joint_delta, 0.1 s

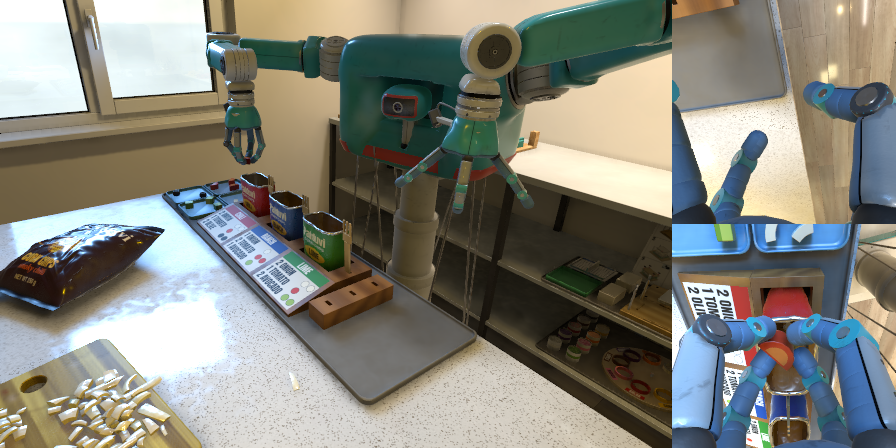R joints 70 72 -65 125 92 -87 -54, 373 -269 152, 0 0 -100, -51 86 0, 19, tips 0 -17 122, 12 0 121, 0 16 122, -16 0 122. L joints 102 81 -97 120 -73 74 -102, 391 300 209, 2 -4 -100, -92 -39 0, 40, tips 0 26 123, 95 0 110, 0 -26 123, -96 0 109. Torso joints 542. Base. Camera 976 567 449, -68 -60 -42, -67 74 2

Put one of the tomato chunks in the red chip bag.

R530423497476497480548485t500503499i499500500m500495498r504500498 L500499500499500499500501t500500500i502500498m500500500r500500501 B500500500
